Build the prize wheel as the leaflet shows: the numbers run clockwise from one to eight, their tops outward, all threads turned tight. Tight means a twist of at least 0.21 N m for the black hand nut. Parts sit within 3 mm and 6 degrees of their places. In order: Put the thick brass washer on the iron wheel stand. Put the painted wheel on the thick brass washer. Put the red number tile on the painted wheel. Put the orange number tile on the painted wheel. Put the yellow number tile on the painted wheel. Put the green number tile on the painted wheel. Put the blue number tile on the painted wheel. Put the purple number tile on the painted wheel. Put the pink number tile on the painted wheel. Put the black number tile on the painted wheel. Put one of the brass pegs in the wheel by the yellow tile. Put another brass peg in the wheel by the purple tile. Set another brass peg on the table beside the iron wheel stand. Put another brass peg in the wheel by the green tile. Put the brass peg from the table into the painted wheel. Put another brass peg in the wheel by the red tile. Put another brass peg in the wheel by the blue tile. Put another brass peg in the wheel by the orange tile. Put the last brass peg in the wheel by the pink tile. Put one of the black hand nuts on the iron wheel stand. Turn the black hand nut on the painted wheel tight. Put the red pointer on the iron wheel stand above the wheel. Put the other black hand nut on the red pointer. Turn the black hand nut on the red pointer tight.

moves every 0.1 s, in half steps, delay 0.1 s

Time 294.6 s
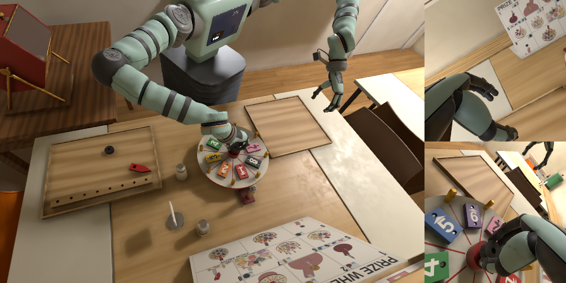C556 R530650346498600499598502518024t513521604i518557605m503558605e443581356 L609626383473596487459501591058t513496604i518426605m504426605e626564480

R499502503501582497500
R499502503499580498500
R501500502500586500500
R501500502499598498500
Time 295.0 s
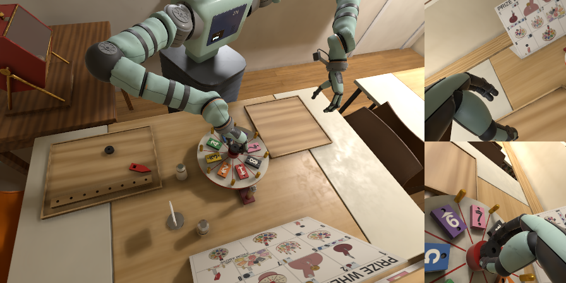C556 R531650346499600501590501457024t513522604i518557605m503558605e441578357 L609627383473596487459501591058t513496604i518426605m504426605e626564480

R502500499497604499500
R502500499497604499500e570522473
R500500500497606499500
R500500500498604501500
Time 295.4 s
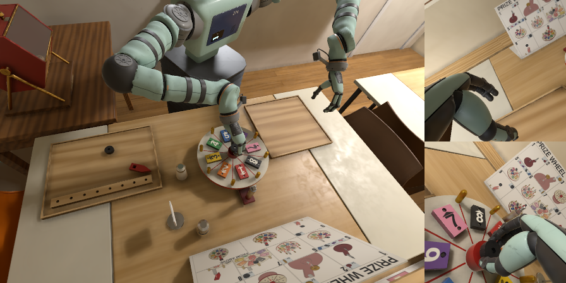C556 R531650346501600502535501406024t513521604i518557605m503557605e450582353 L609626383474596487459501591058t513496604i518426605m504426605e626564480

R500500500497576502500
R500500500497534502500
hold
hold
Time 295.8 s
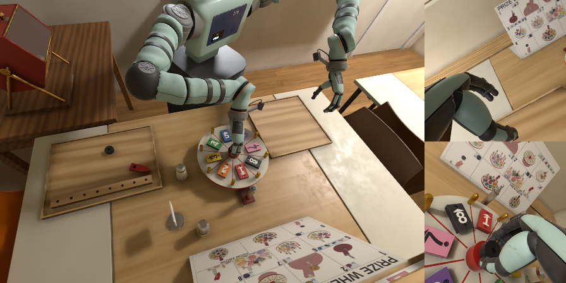C556 R531650345501600500491501400024t513521604i518557605m503557605e463584350 L609626383473596487459501591058t513496604i518426605m504426605e626564480

Rt502515496
R500500500t501507498i500495499m500497499
R502500499500496500500t500499500i500501500m500501500
R500500500500488500500
R501500502500478500500t500499500i500502500m500502500
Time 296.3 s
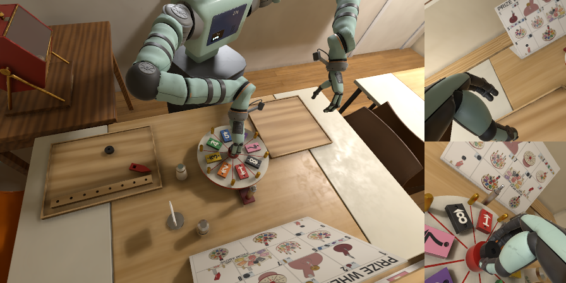C556 R531650345500600500493500400025t513519604i518557605m503557605e464584350 L609626383473596487459501591058t513496604i518426605m504426605e626564480

R499500503500456500500t500499500i500503500m500503500
R497502502500434500500t500498500i500504500m500504500
R497502502500412500500t500494500i500506500m500506500
R498502504500396500500e421472525
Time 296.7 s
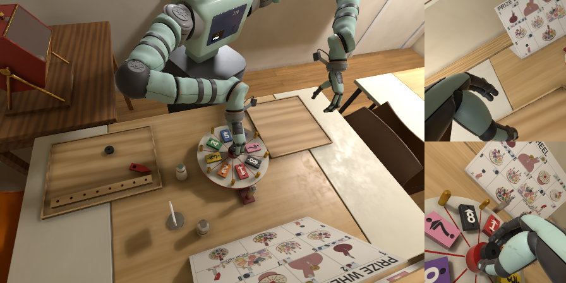C556 R531650345500600501524501403031t513517605i518560605m503561605e455584352 L609626383473596487459501591058t513496604i518426605m504426605e626564480

R498500504502392499500t500497500
R498500504502396499500
R497500502501404497500
R496500500502414496500
